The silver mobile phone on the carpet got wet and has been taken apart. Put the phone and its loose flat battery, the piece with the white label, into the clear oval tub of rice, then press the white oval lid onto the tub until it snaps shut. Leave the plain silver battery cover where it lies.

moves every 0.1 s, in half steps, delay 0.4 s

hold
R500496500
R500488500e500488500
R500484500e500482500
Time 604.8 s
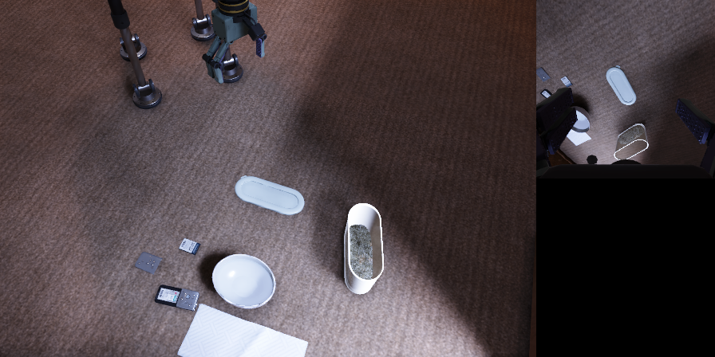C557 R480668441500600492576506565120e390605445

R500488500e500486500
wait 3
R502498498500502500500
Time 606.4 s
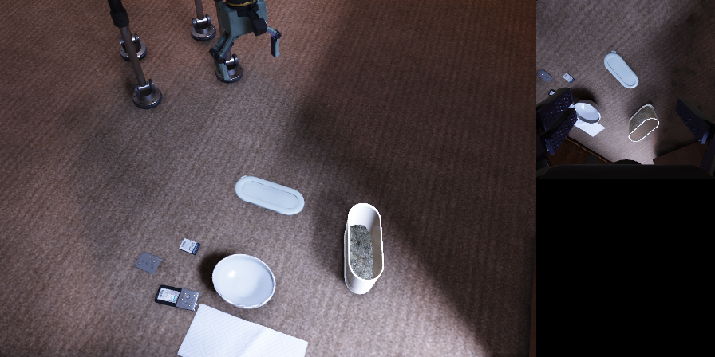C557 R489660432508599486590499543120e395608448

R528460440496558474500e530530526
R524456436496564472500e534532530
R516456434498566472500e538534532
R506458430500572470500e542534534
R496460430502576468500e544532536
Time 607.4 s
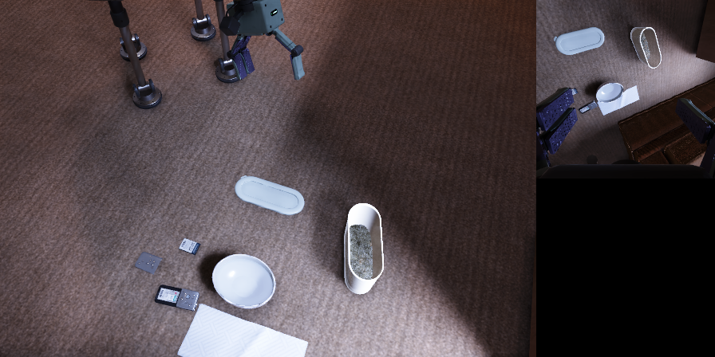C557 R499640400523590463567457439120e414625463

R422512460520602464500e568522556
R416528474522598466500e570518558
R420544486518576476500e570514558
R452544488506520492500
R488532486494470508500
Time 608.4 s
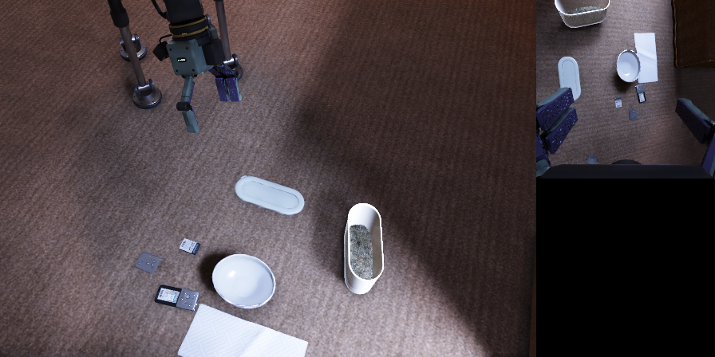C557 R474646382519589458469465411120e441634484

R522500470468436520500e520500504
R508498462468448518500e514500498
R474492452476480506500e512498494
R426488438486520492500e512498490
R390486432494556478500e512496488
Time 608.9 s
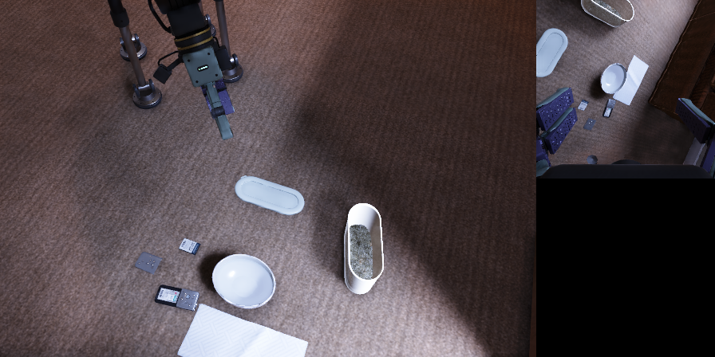C557 R479648376529583453528446421120e444634485

R360484428498578468500e524494482
R352480428496588462500e550490470
R372482440496580466500e572482460
R400490456498568474500e582474456
R418498468500562478500e584466454
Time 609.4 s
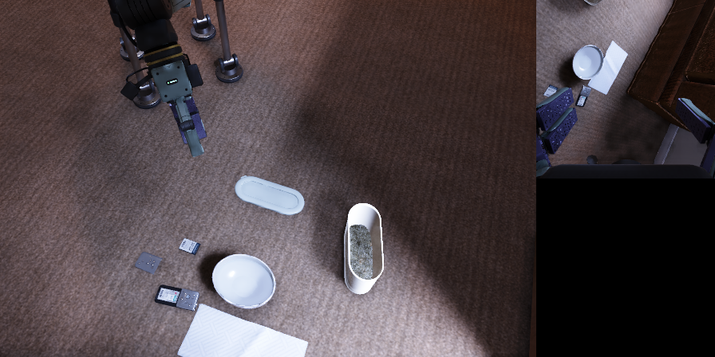C557 R459645360523575438505435424120e450633482

R428506478502556478500e582462454
R436512486502554478500e580454450
R444516494504552478500e576448450
R454520498506548478500e570442448
R462522502508546478500e562438446
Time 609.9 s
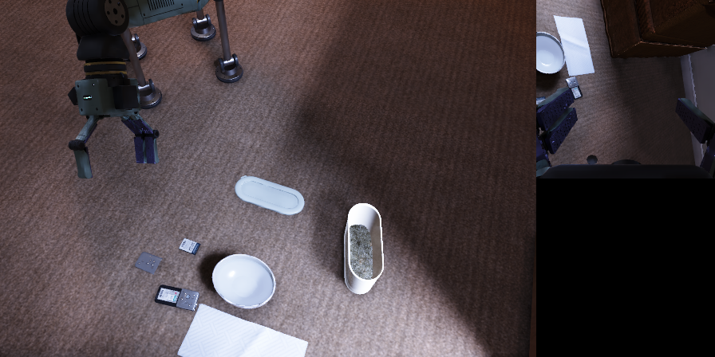C557 R432643349501571429446441440120e470625469

R474522504508542478500e556438448
R482522506508538478500e550434448
R490522508508534478500e544432450
R498518506508532478500e538428450
R504516504508530480500e532428452
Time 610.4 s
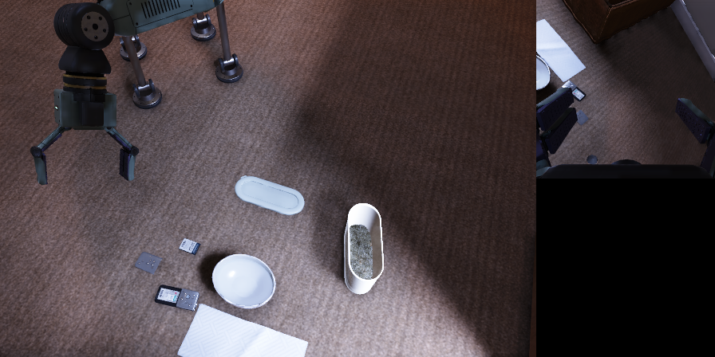C557 R420647347487575435415457468120e487611455

R510514500508526482500e526430454
R516510498508524482500e518432456
R518506498508522482500e514432460
R522500496506518482500e510432462
R522498494506516484500e506434464
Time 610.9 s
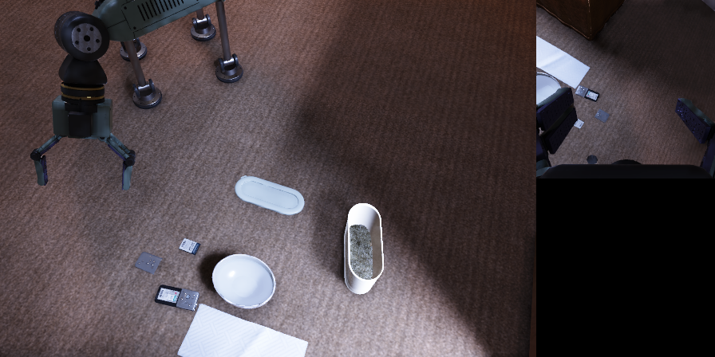C557 R419651349485581443404475489120e495596444

R524496492506514484500e504438468
R524494490504514486500e502440470
R526492488504512486500e500444474
R524490488504508488500e498448478
R522486488504508488500e496450480
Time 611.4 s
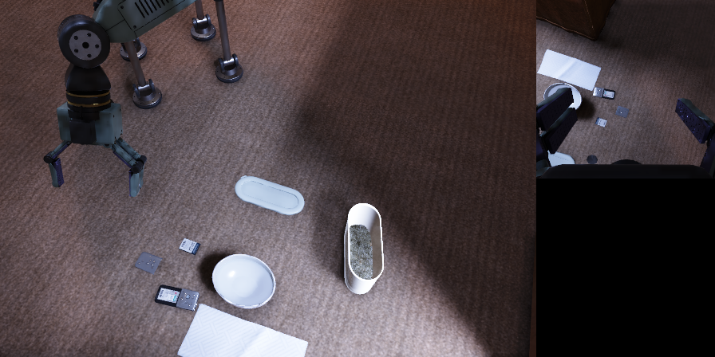C557 R425652347490586451401492507120e498575432

R522488490502506490500e496458484
R520488488502506492500e496460486
R516488490502506492500e496464488
R514488490502504492500e494468488
R512490492500504494500e496474492
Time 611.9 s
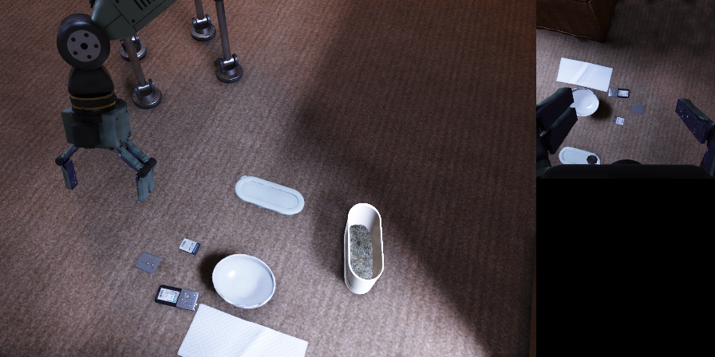C557 R430650344495588453401502515120e498564428

R512490494500502496500e498476494
R510492496500502496500e498484496
R506494496e496492496
Re498496498
hold
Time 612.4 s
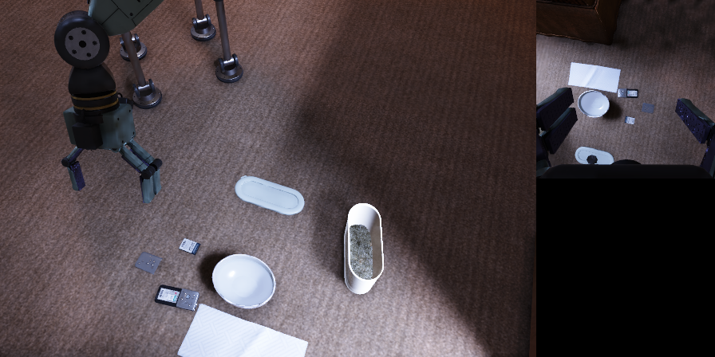C557 R435647342499589454402509519120e497554424

hold
hold
hold
hold
R500504500
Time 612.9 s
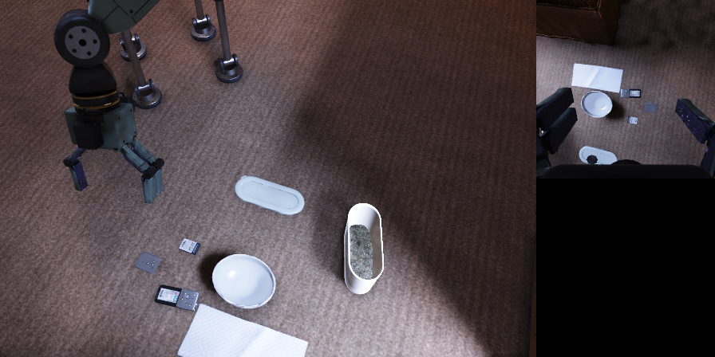C557 R436646341500589454402510520120e497553424

R500510500e498508498
R500520500e498518498
R500526500e500526500
R500532500e500534500
R500540500e500540500
R500548500e498544498
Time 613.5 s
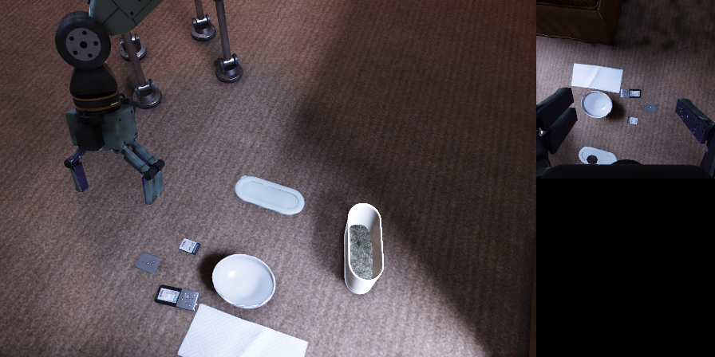C557 R436648341500589454402510519120e496555424

R500554500e498550500
R500542500e500542500
R500536500e500538500
R500536500e500538500
R500540500e500538500
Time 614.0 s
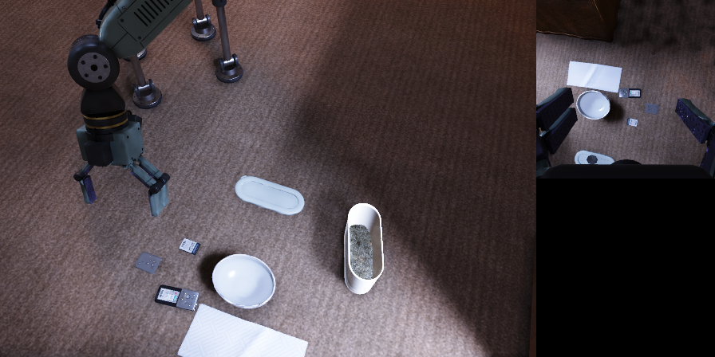C557 R436658341500589454402510519120e496563424

R500538500e500538500
R500538500e500538500
R500538500e500538500
R500538500e500540500
R500538500e500540500
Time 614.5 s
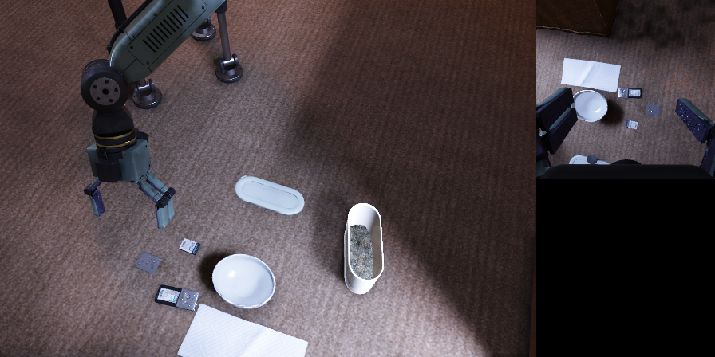C557 R436670341500589454402510519120e496576424

R500538500e500538500
R500540500e500538500
R500540500e500540500
R500538500e500540500
R500540500e500540500
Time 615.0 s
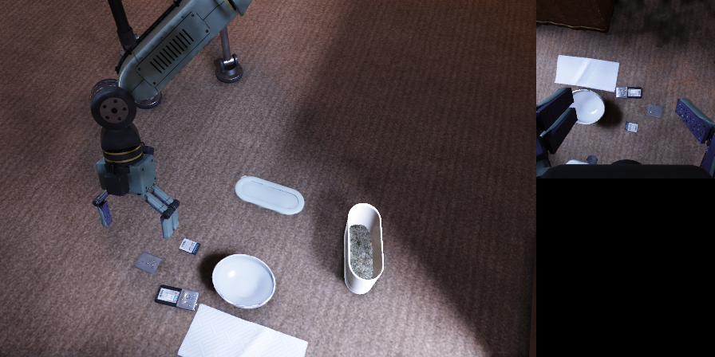C557 R436680341500589454402510519120e496586424

R500536500e500536500
R500532500e500534500
R500534500e500534500
R500536500e500534500
R500538500e500536500
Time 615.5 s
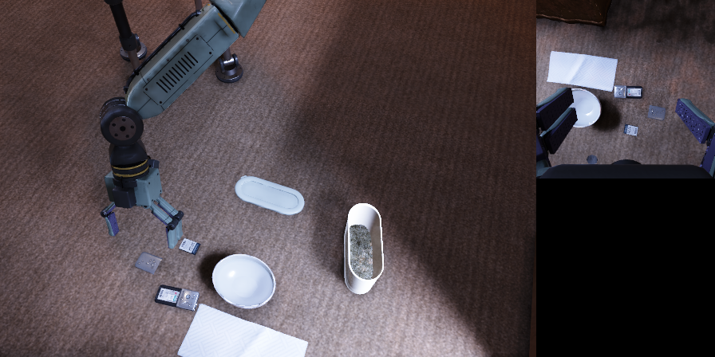C557 R436690341500589454402510519120e496596424

R500536500e500538500
R500538500e500538500
R500534500e500534500
R500534500e500532500
R500534500e500534500
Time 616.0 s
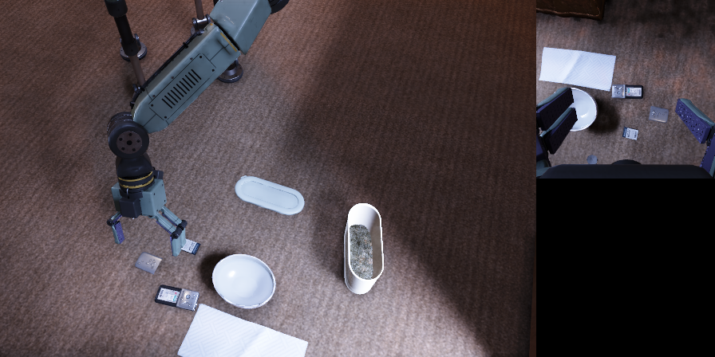C557 R436700341500589454402510519120e496606424

R500534500e500534500
R500532500e500534500
R500532500e500534500
R500532500e500532500
R500530500e500530500
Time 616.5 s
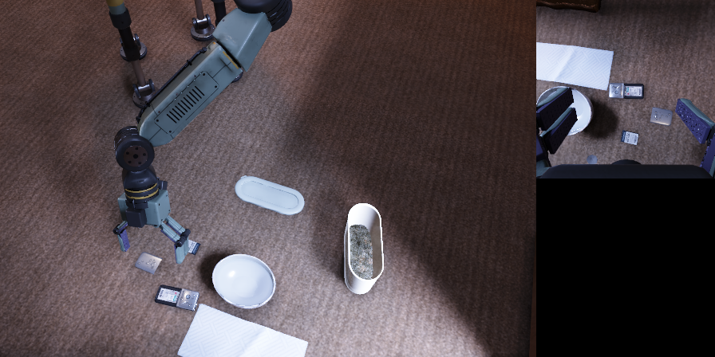C557 R436709341500589454402510519120e496615424

R500530500e500530500
R500530500e500530500
R500530502e500530500
R500530500e500530500
R500532500e500532500
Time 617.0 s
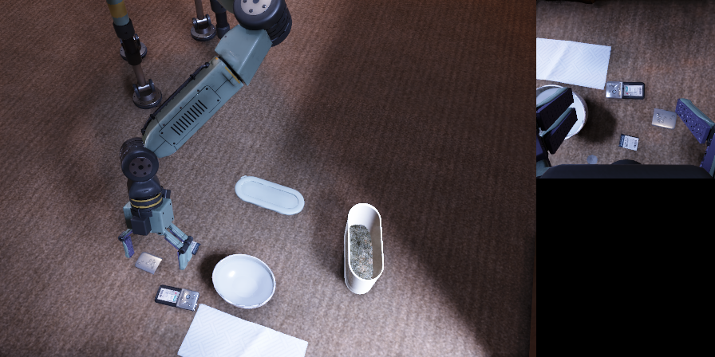C557 R436717341500589454402510519120e496624424

R500532500e500532500
R500530500e500530500
R500526500e500526498
R500518500e502520500
Re502510500
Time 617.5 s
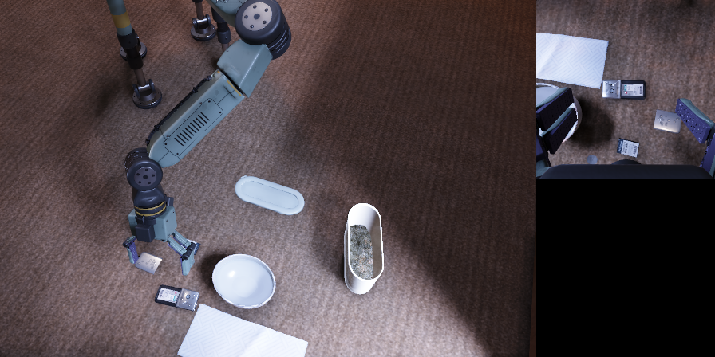C557 R435725341500589454402510519120e496630424

hold
hold
R502504498502500500500
R504518494508500500500
R504534490514500502500
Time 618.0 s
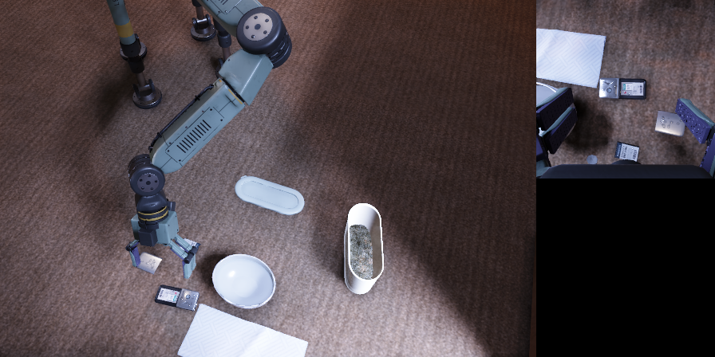C557 R435729341500589454402510519120e497636424

R506552484524502502500
R510564480530502502500
R510568478530500504500
R508566480526500504500
R506558486520500502500e446542480
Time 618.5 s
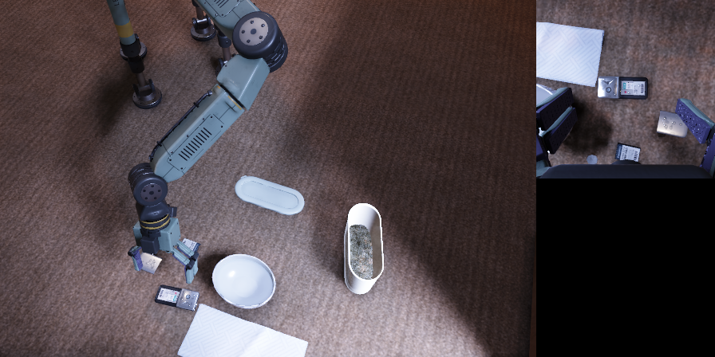C557 R437736339499593464402507521120e492639421

R502550490512500500500e456532488
R502540490e468526492
R500538494
R500522496
hold
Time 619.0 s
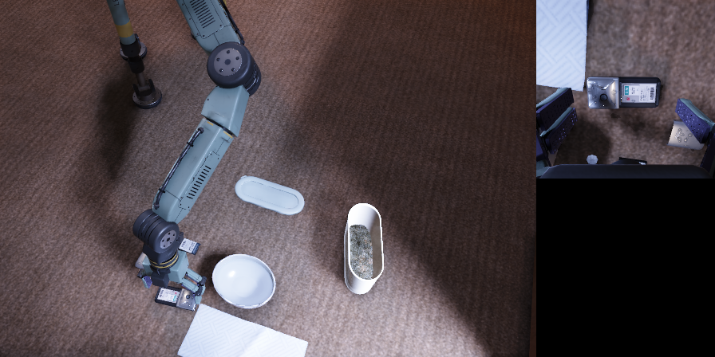C557 R439752334496599485402500522120e479651415

hold
hold
R500500498500500500460
R500500498500500500460
R500500500500500500460
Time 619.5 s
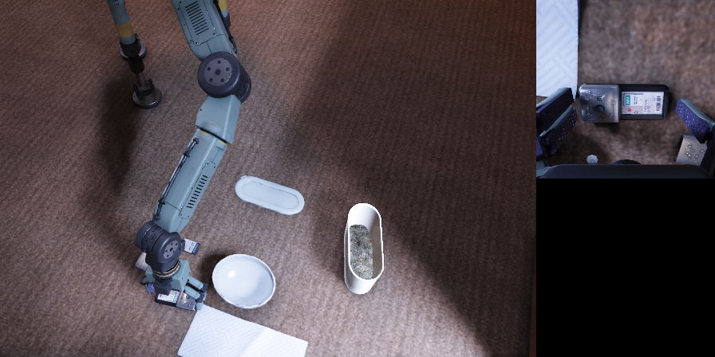C557 R438757334497599485402500522120e475655415

R500500502500500500460
R500500500500500500460
R500500500500500500490
R500500500500500500490
R500500500500500500490
hold
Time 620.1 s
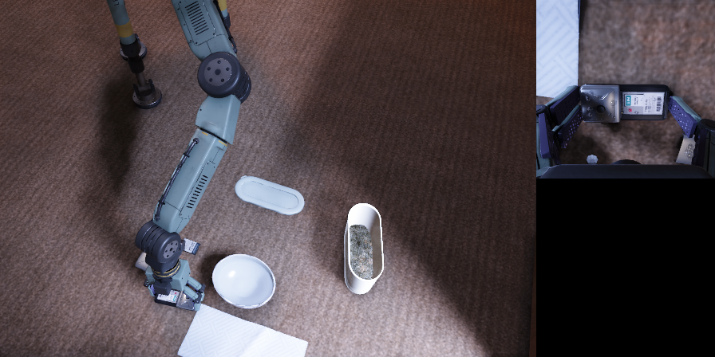C557 R438757334497599485402500522106e475655415

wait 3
R500474500
R502448500496498500500
R508432498488490502500e548450510
R512434502480482504500
R514436502476476504500
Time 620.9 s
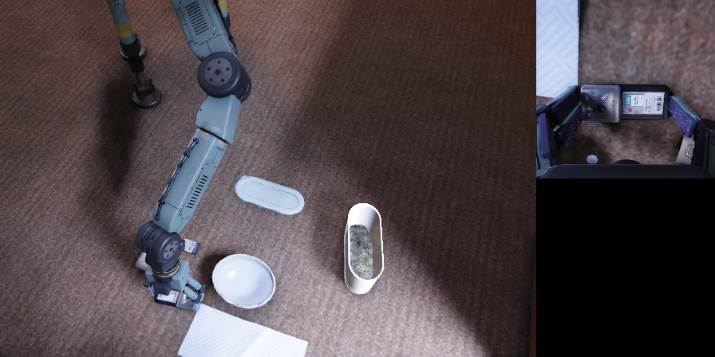C557 R438756334497599485402500522105e476654415

R514440502476476504500
R514446500476478504500
R512452500478480504500e534468520
R508462500482484504500
R506476500490490502500
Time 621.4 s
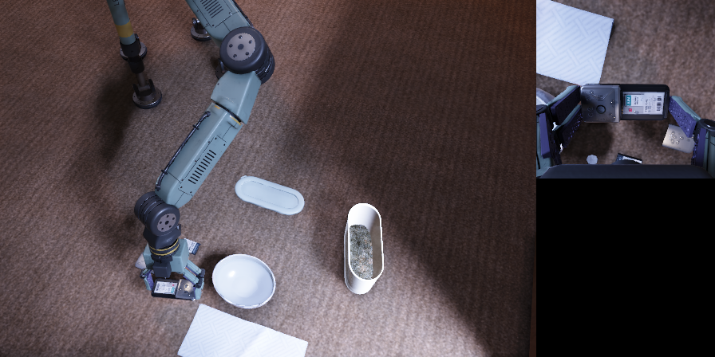C557 R441738334498594467400500506105e490641420

R504488500494494502500
R502496500498498500500
R500500500
hold
R502500500500498500500
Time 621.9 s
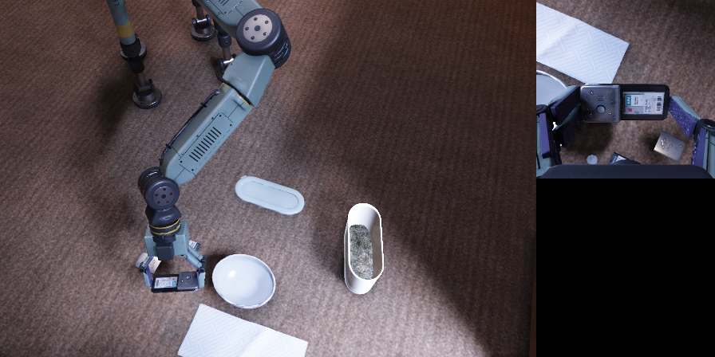C557 R443729334501589454400497493105e497637424

R520498504500494502500
R540496510500488502500
R566492514498478504500e534494530
R584490518498472506500e542492540
R600488520498468508500e550492552
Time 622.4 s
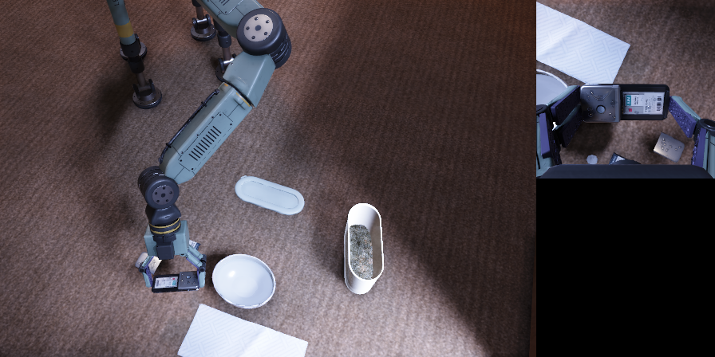C557 R445729334502589454400497491105e497637425

R600488522498466508500e546498552
R606486522498464508500e542496550
R606486522498466508500e540494552
R606486522498466508500e536494550
R606486522496466506500e532496548
